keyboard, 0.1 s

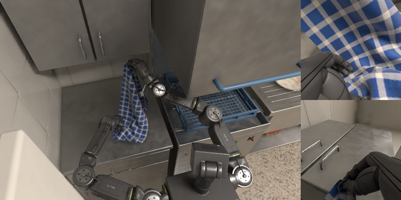R -118 688 827, -76 7 65, -6 -100 4, 0, tips 12 35 104, 18 43 106, 4 42 105, -11 38 102, -23 39 92. L -204 1087 715, 1 100 0, -13 0 -99, 56, tips 13 -5 105, 18 -74 105, 3 -73 105, -11 -73 102, -23 -74 92. Camera 1188, -1 76 65, 100 1 0

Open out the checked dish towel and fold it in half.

R> a1 r5 s5 i1 j1 L> a6 r5 s3 l2 x1
